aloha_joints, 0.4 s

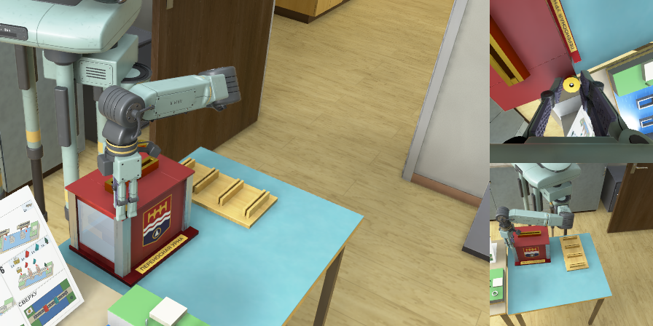R joints 22 118 77 92 61 100 -161, 356 -471 979, 0 0 -100, 65 -76 0, 31. Torso joints 549. Base. Camera 675 -1481 1795, -5 84 -54, 99 13 11
[0.388, 2.059, 1.349, 1.601, 1.070, 1.751, -2.803, 0.26, 0.549, 0.000, 0.000, 0.000]

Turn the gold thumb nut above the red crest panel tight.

[0.417, 1.961, 1.262, 1.601, 1.156, 1.842, -2.070, 0.19, 0.548, 0.000, 0.000, 0.000]
